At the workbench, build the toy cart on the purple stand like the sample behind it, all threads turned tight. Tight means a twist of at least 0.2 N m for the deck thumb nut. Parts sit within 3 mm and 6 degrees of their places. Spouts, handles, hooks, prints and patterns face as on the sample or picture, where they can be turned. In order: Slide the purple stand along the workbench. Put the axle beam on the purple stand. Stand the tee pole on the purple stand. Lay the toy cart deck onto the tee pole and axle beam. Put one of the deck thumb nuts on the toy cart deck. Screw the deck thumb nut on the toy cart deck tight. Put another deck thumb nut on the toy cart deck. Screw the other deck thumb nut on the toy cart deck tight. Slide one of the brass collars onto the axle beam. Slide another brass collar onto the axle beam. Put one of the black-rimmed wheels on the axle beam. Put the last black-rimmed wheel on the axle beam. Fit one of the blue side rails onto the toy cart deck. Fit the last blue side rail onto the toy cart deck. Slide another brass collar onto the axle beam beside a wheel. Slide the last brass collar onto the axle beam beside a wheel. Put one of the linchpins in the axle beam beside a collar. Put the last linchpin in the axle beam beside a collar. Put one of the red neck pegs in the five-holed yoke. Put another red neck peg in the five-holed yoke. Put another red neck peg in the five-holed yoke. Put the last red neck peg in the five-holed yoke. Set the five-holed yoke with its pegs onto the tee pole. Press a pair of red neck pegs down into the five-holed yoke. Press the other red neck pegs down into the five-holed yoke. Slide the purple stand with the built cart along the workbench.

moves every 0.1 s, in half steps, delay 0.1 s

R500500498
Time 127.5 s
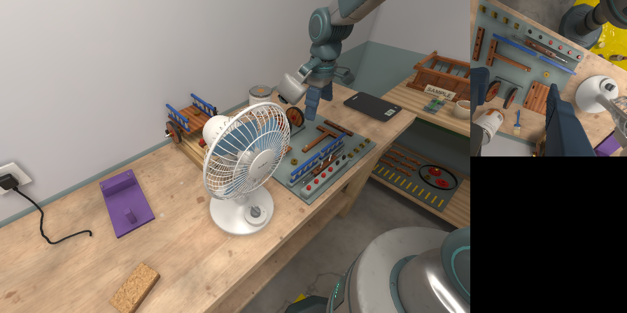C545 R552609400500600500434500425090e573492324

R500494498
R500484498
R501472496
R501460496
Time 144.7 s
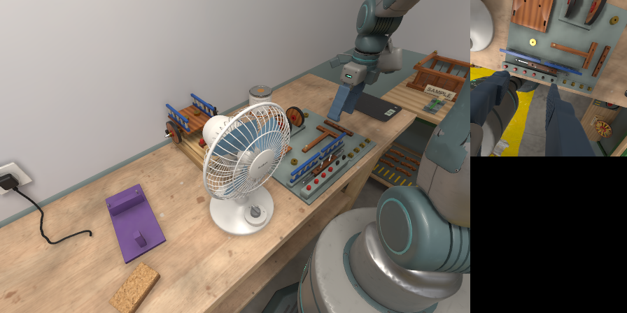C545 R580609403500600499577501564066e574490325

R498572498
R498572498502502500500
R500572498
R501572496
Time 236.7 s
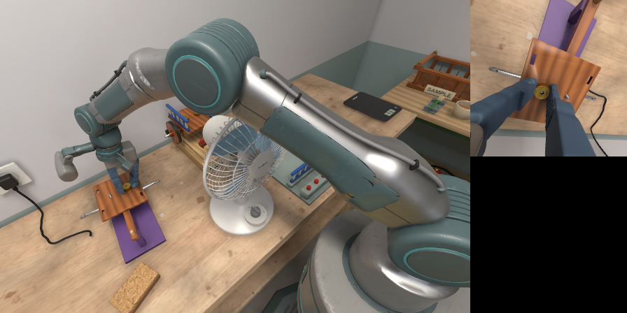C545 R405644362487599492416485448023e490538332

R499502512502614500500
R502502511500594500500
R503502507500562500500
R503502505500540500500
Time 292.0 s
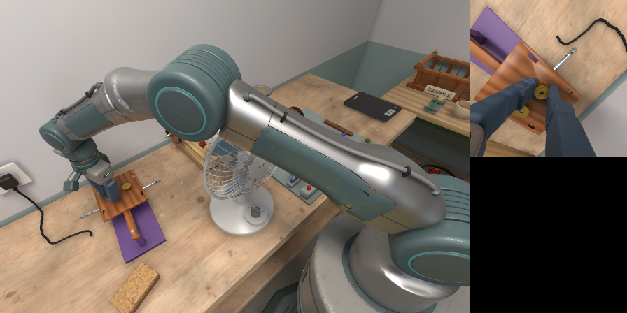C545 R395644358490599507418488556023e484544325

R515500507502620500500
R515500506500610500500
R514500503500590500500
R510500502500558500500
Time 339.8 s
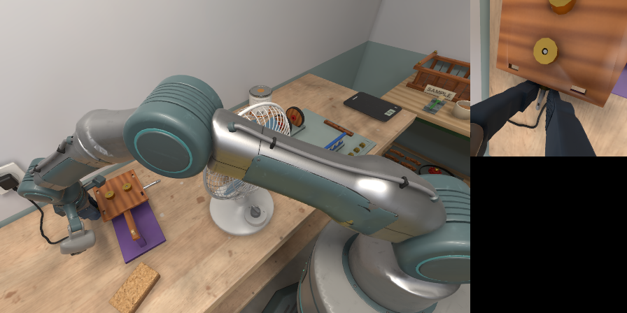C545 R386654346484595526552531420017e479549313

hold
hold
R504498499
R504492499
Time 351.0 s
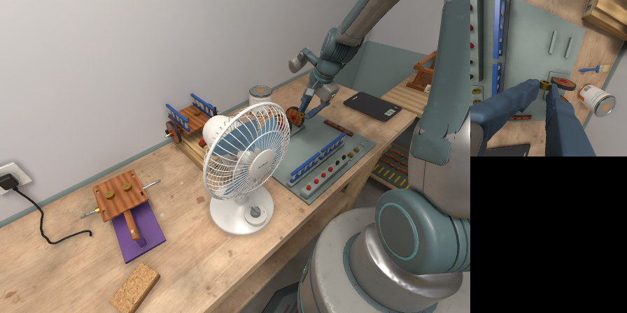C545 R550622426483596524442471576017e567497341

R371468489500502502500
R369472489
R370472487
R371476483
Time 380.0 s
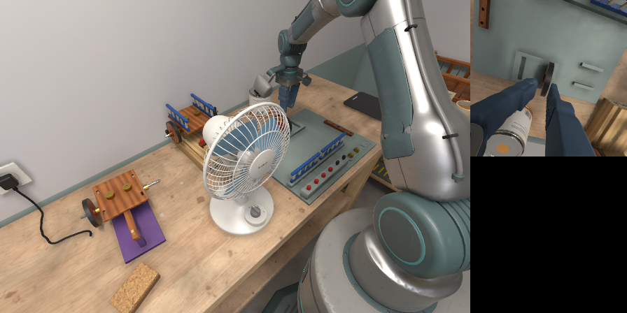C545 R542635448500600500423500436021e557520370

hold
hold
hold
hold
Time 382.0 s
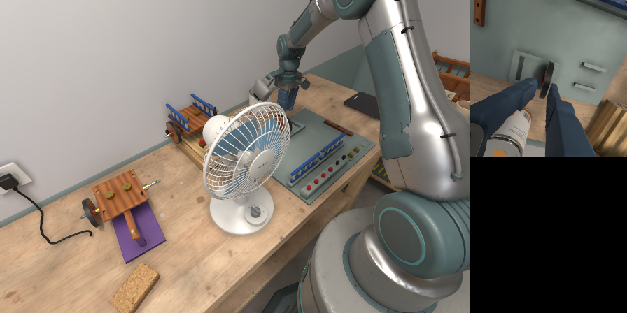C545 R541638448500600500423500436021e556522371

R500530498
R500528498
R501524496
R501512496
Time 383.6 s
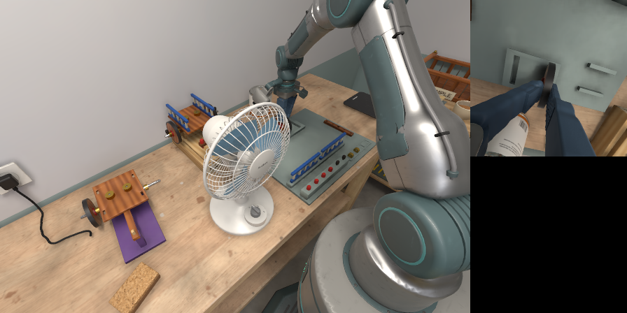C545 R541646448500600500423500436011e556525374

hold
hold
hold
hold
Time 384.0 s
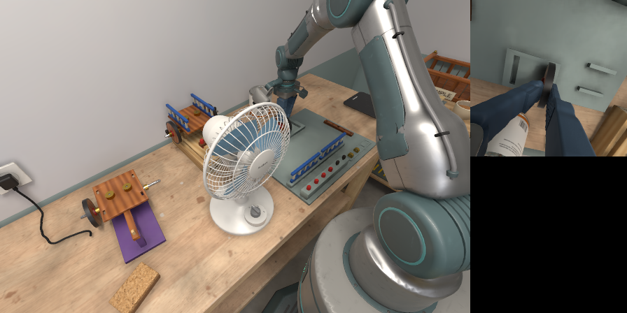C545 R541646448500600500423500436011e556525374

hold
hold
hold
hold
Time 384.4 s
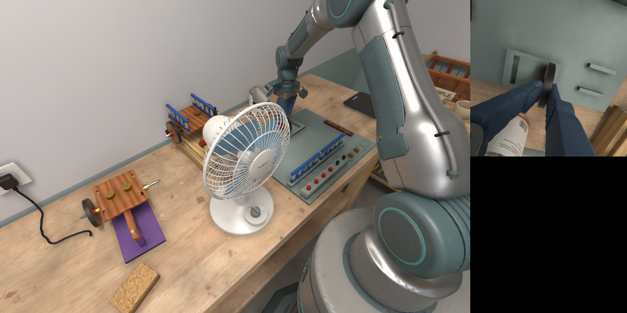C545 R541646448500600500423500436011e556525374

hold
hold
hold
hold
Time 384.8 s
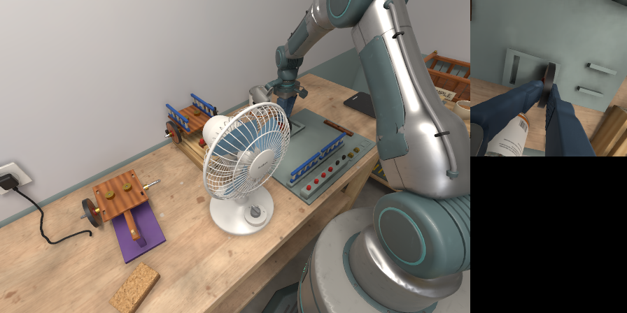C545 R541646448500600500423500436011e556525374

hold
hold
hold
hold
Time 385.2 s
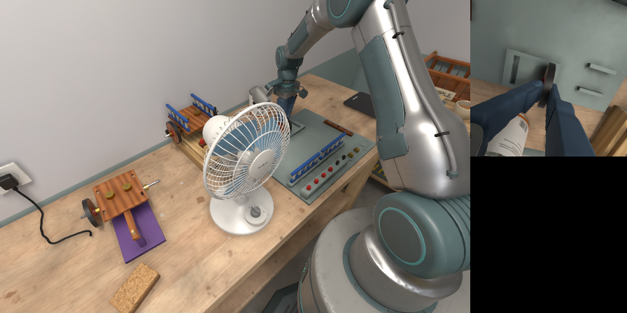C545 R541646448500600500423500436011e556525374

hold
hold
hold
hold
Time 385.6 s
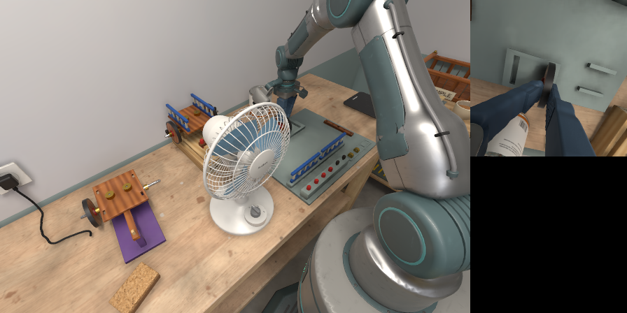C545 R541646448500600500423500436011e556525374

hold
R500486498
R501468496
R497444495500498500500
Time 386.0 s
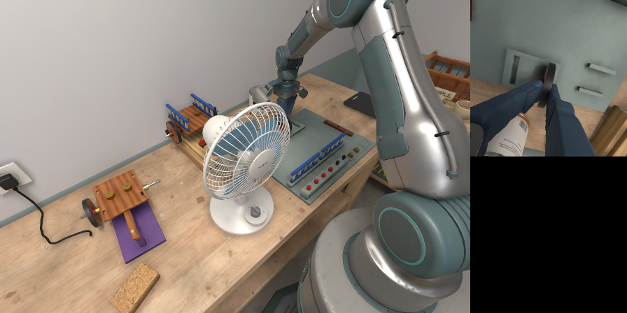C545 R541645448500600500423500436011e556525374

R490430491500490500500
R469412483500472500500
R449402470500454500500
R433396460500442500500
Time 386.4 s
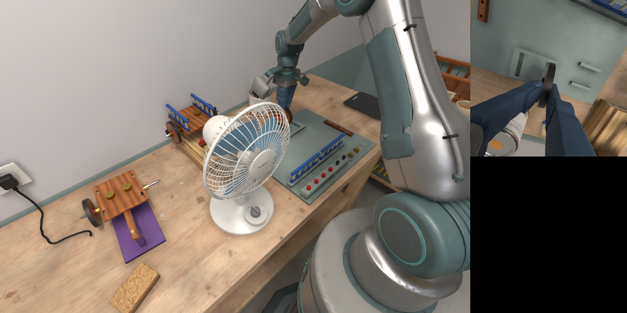C545 R538631447500600500429500429011e556518368

R428398457500436500500
R420404457498432500500
R409414457498430500500
R398428454498428500500
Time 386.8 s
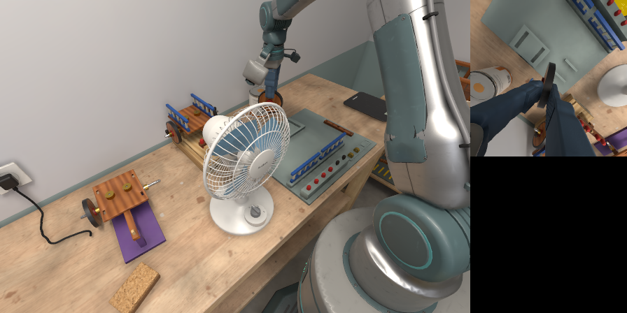C545 R524610439500600501467501406011e551509356

R392440453500428502500
R386450453500428502500
R383460455500430502500
R379472454500430500500
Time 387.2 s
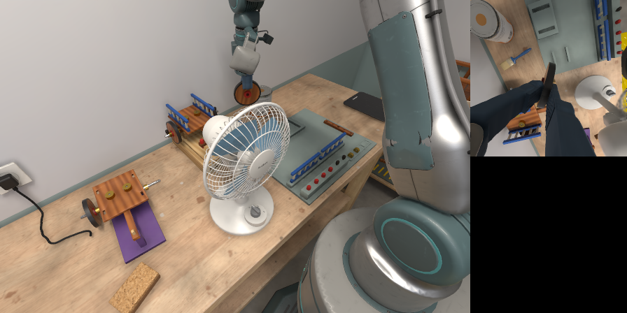C545 R502597430500600500518500402011e543506349

R377478453500432502500
R377482453500432502500
R377488453500430502500
R378498451500428502500
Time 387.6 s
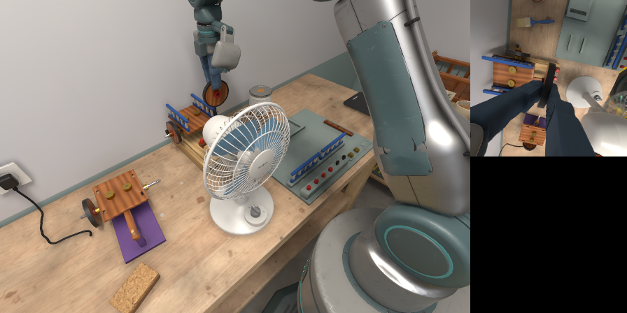C545 R476592421500600500562500422011e532509346

R379506446500426502500
R385516439500424502500
R395530431500420502500
R413552425500420502500
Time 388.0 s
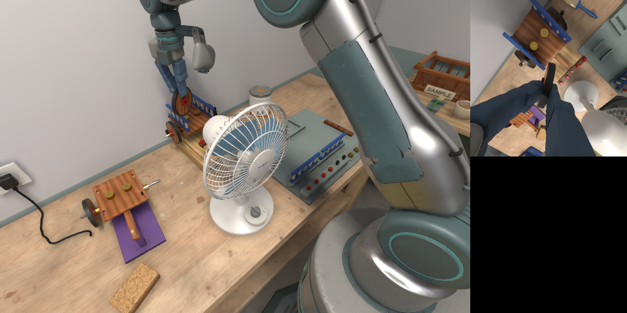C545 R452592410500600500593500465011e519516345

R434570419500422502500
R460588417500428502500
R478600419500434502500
R488610426500442500500
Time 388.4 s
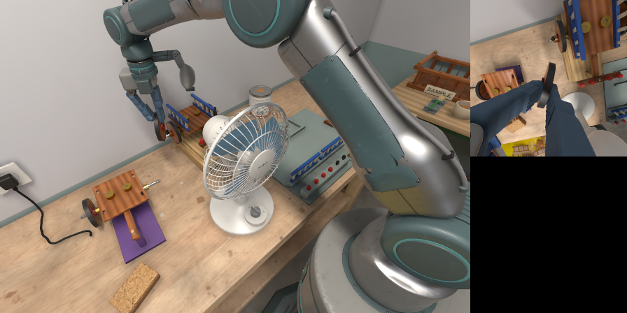C545 R437606394500600500598500519011e511519339

R492614437500452500500
R497614458500468500500
R501608478500482502500
R502588490
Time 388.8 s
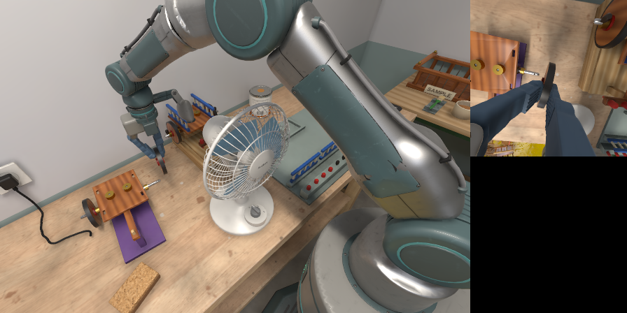C545 R434629381501600500586499552011e505522336

R503566497
R502542500
R502530500
hold
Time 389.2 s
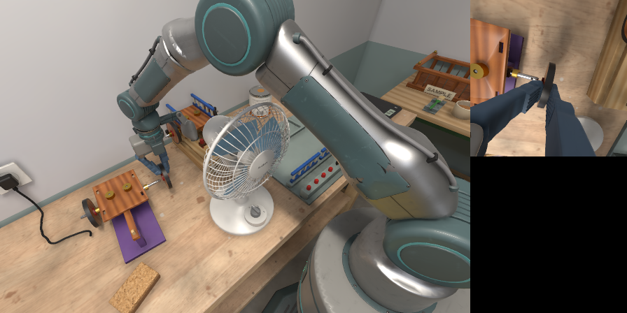C545 R434644380500600500584500554011e502527338

R502504498
hold
hold
hold
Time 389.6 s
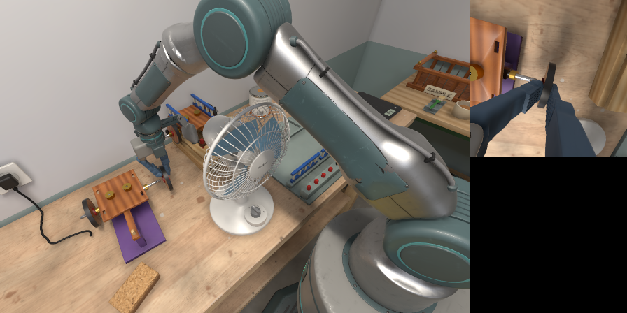C545 R434646380500600500584500554011e501528338

hold
R502500500
R504500501
hold
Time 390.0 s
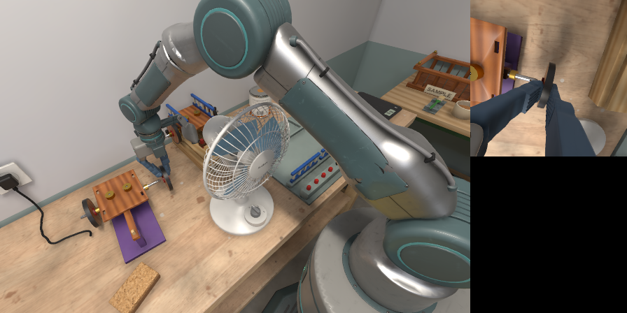C545 R434645380500600500584500554011e501528339

hold
hold
hold
hold
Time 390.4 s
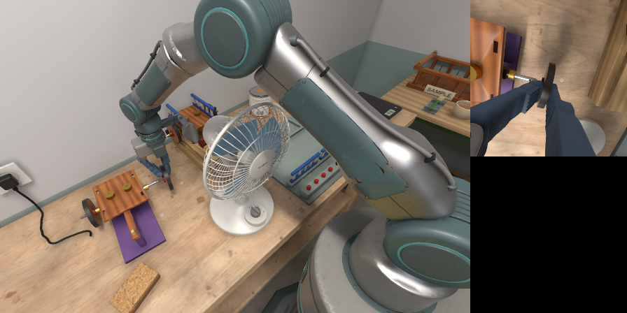C545 R435645380500600500584500554011e501528339

hold
hold
hold
hold
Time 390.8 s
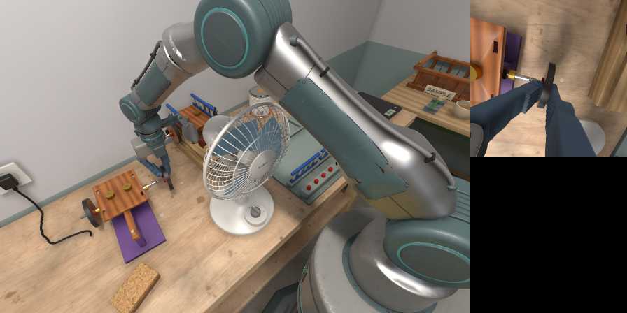C545 R435645380500600500584500554011e501528339

hold
R496500499500498498500
R490500498
R491500496502498498500
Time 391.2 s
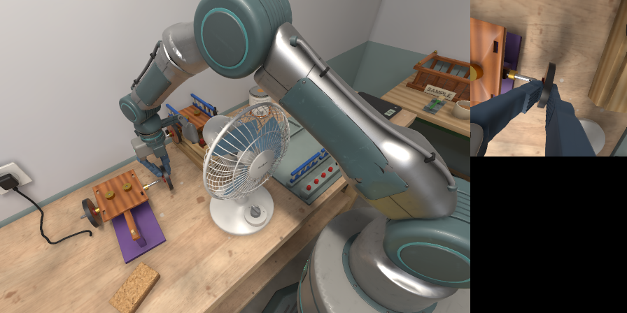C545 R434645380500600500584500554011e501528339

hold
hold
hold
hold
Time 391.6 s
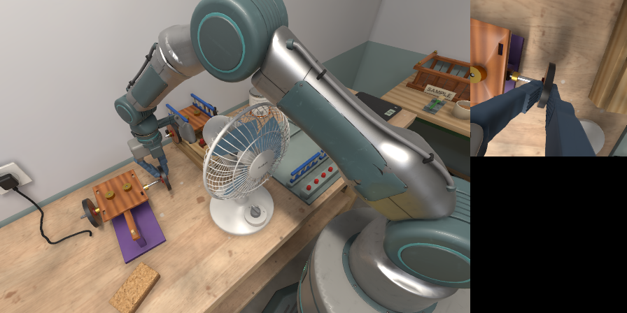C545 R433645380501600501583499555011e500529338

hold
hold
hold
hold
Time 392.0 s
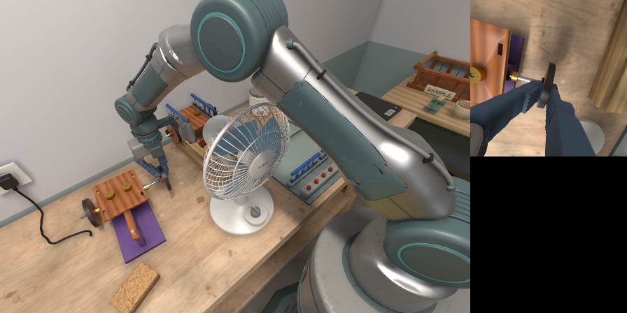C545 R433645380501600501583499555011e500529338

hold
hold
R498500498
R495500495
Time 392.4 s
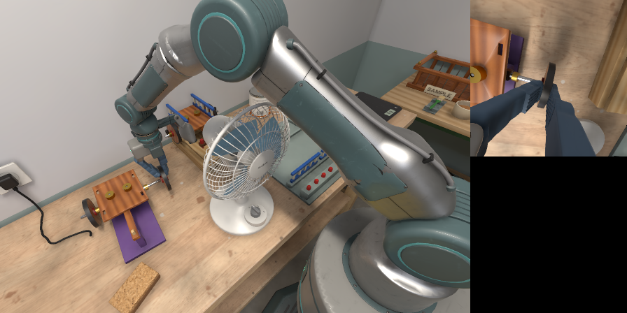C545 R433645380501600501583499555011e500529338

R490500491
R488500489
R483500486
R479498485
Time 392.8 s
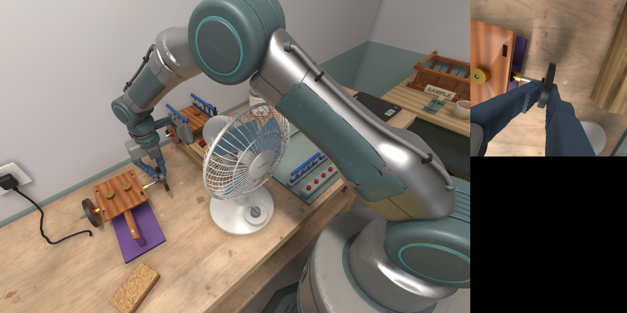C545 R431645379501600501583499555011e499530337

R477500484
R479500485
R479500485
R481500485
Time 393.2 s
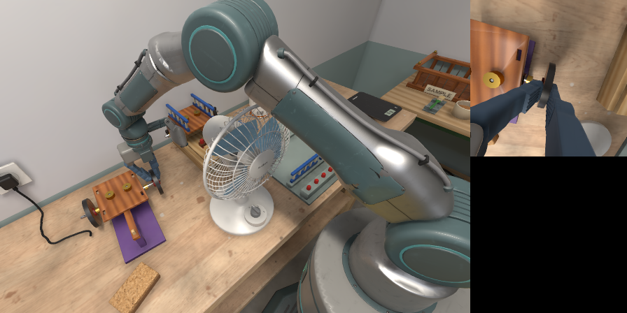C545 R426645376501600501583498555011e496532336

hold
R499500496
hold
hold
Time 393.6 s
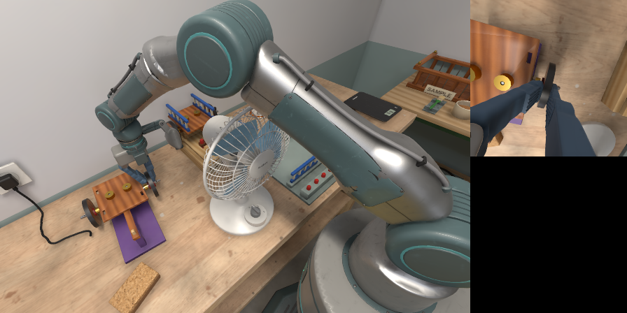C545 R423645374501600501583499555011e495533335

R502500500500500500510
hold
hold
hold
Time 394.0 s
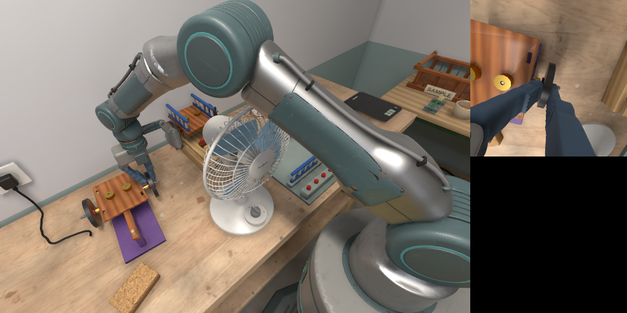C545 R424645374501600501583499555017e495533335

hold
R502494500
R504482501
R504460501
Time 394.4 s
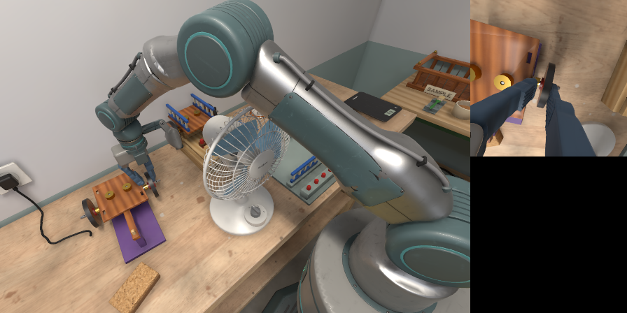C545 R424645374501600501583499555022e495533335

R508440502
R526418514500502500500
R546406531
R569404547498504500500
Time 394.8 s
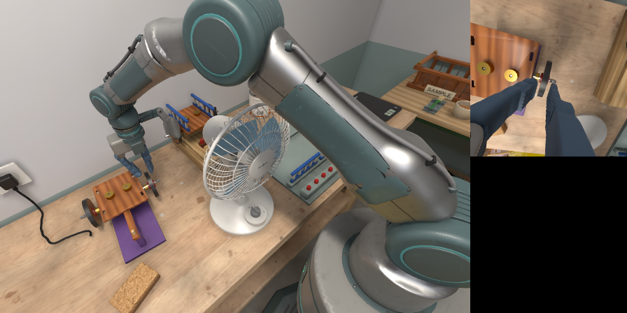C545 R425634375501600501584499555022e499527334

R583412552498504500500
R594422554500506500500
R603434552500510498500
R612450548500514498500
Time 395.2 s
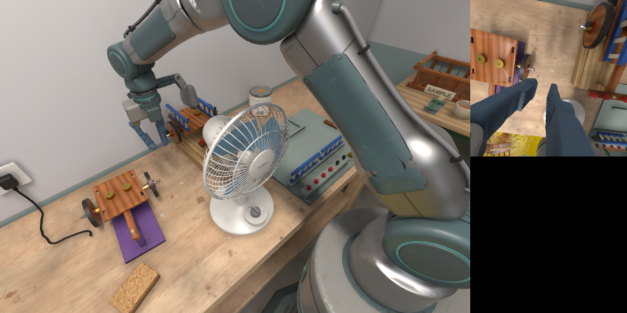C545 R441615385500600501585499552022e513514335

R621464544500518498500
R629478538500522500500
R632488534500524500500
R633496530500526498500
